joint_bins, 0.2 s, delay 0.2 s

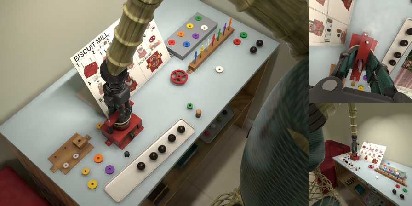R joints 128 -16 17 106 -12 -20 -52, 676 32 943, 0 0 -100, -100 7 0, 42. Torso joints 792. Base. Camera 146 552 2062, 33 -46 -83, -81 -58 0

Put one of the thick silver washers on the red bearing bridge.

135 130 131 131 128 124 128 95 128 128 128 128
